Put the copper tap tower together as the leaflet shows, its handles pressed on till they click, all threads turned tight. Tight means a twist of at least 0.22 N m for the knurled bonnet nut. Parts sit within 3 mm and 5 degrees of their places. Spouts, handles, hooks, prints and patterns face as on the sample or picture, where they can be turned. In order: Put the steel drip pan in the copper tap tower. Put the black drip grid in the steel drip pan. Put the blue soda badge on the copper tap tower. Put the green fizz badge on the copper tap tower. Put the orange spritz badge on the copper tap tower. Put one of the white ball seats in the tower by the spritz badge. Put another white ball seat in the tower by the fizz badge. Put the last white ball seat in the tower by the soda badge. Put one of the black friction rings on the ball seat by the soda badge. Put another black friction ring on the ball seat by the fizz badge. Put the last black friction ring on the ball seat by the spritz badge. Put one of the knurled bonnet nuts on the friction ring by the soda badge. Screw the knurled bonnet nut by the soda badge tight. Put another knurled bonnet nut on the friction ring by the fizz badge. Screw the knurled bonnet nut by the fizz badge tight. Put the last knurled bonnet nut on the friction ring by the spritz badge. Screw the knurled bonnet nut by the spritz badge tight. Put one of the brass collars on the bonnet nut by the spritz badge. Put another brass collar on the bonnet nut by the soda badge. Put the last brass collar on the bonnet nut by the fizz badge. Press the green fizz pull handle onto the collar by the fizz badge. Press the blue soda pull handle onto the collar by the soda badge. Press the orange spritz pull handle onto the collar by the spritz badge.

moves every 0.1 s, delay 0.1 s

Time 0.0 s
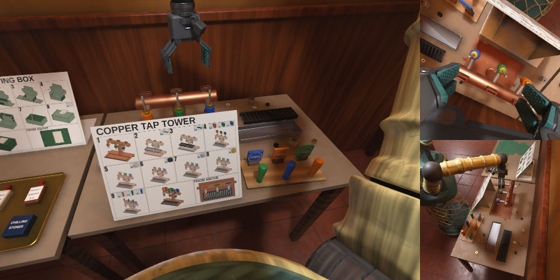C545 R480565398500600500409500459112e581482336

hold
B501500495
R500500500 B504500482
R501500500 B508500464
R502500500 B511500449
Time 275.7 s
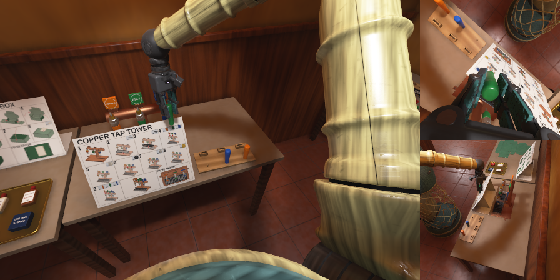C545 R453605402504600491427497432024e548497356

R456482525502502501500
R456488528503501502500
R456492530504501502500e461515507
R456497531504502502500e459520508
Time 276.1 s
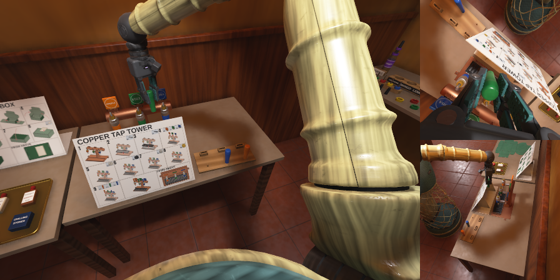C545 R434599414503600494425498433024e531502359

R457500531504502502500e459522507
R462504528504501502500
R469507523504501502500
R482510514
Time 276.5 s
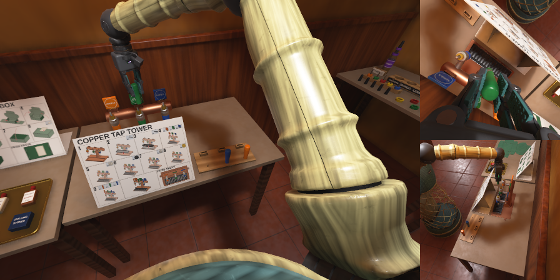C545 R417601425500600498424499435024e514511361

R492511507
R499507503
R501503500501500500500
hold
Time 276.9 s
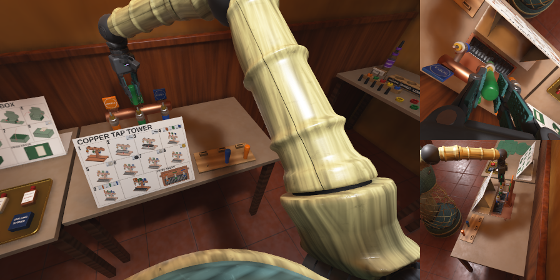C545 R415604427499600499424499435024e512514361

hold
R499505500
R500510500
R500514500
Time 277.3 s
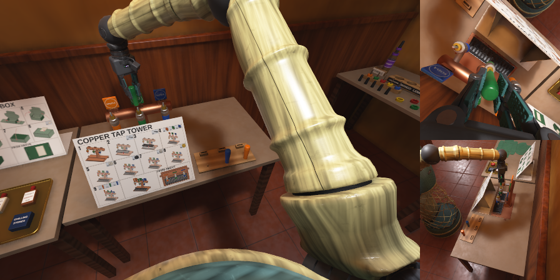C545 R415606427500600499424499435024e512514362

R500515500
R500515500
R500514500e501507504
R500513500e501507504
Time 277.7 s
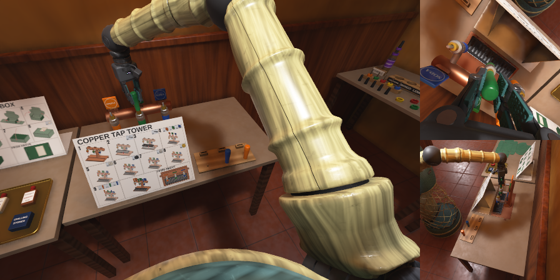C545 R415612427500600499424499435024e511517363

R500514499e500506503
R500519500
R500522500
R500523500
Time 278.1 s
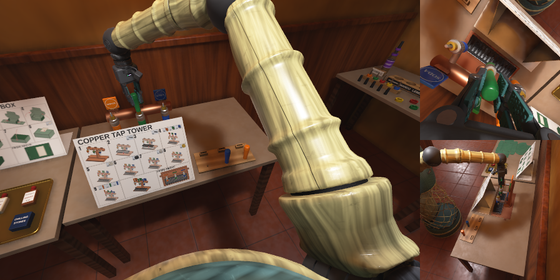C544 R415614428499600500424499435025e511518365

hold
hold
hold
R500510499
R500505499
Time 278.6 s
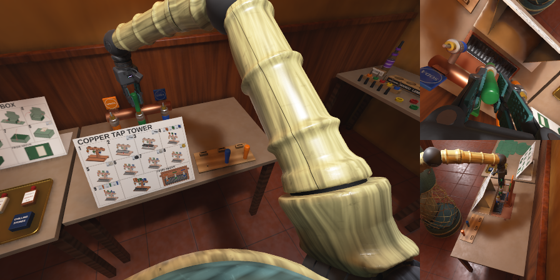C544 R415614428499600500424499435024e511518364

R500501499
R500498499
R500497499
hold
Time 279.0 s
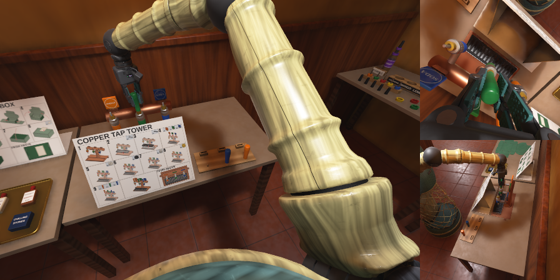C545 R415614427499600500424499435024e511517363

hold
R500498499
R500499499500500500522
R500500499
hold
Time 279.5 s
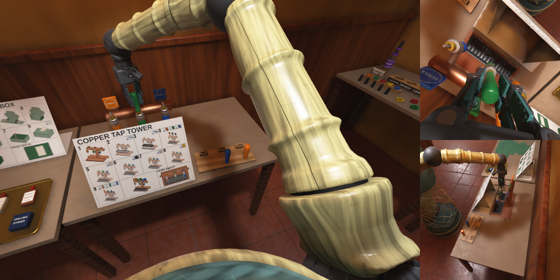C545 R415614427499600500424499435047e511517363

R500501500
hold
hold
R500488500
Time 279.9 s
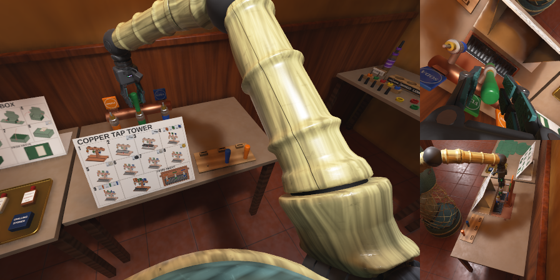C545 R415614427499600500424499435046e511517363

R500476500
R500465499e505488495
R502463498e507487494
R510471496e512485494
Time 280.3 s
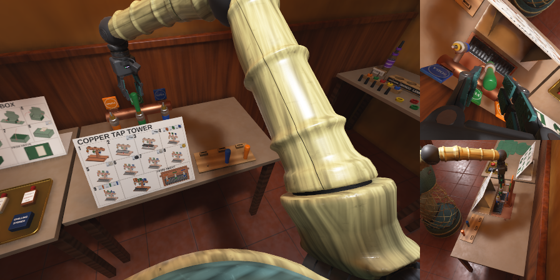C545 R416601427499600500424499435046e513512361

R519484493e521484496
R533497488
R544506484499500501500
R549513482
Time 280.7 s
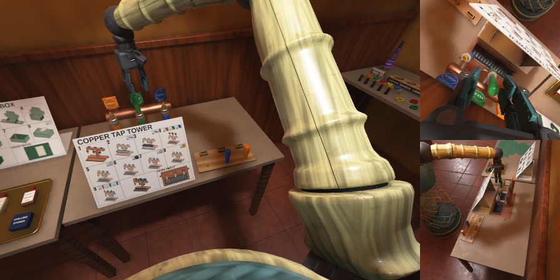C545 R429599422499600500424499435046e527504360

R550516482
R549518481499500500500e546490497
R549518482e546494497
R550520483499501500500e543495496
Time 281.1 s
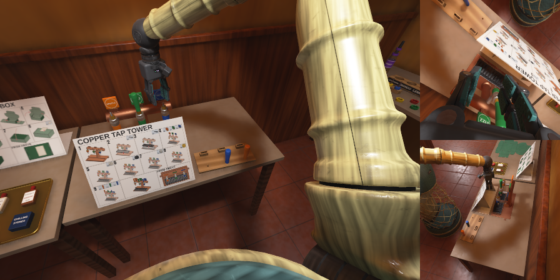C545 R451606415498600499424498435046e547499358

R549521483e540496495
R547522484e539499496
R547524486
R547526488499501500500
